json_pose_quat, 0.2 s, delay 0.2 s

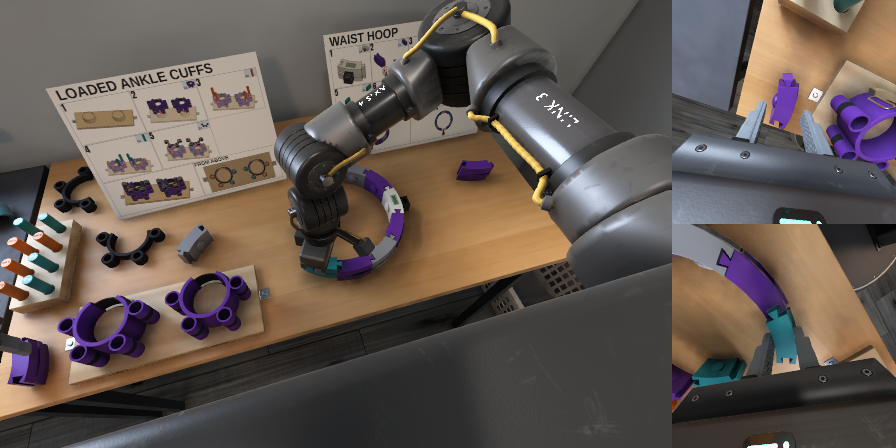R 399 -69 61, 0 0 -100, -88 48 0, 28. L 364 501 79, 0 0 -100, 16 -99 0, 47. Head -16 58. Camera 117 -18 663, 51 -14 -85, -27 -96 0
{"right": {"position": [0.399, -0.069, 0.061], "rotation": [0.000, -0.508, 0.861, 0.000], "gripper": 0.028}, "left": {"position": [0.364, 0.501, 0.079], "rotation": [0.001, 0.997, 0.081, -0.001], "gripper": 0.047}, "head": [-0.273, 1.013]}

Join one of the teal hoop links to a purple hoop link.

{"right": {"position": [0.399, -0.069, 0.050], "rotation": [0.001, -0.508, 0.861, 0.000], "gripper": 0.000}, "head": [-0.274, 1.012]}
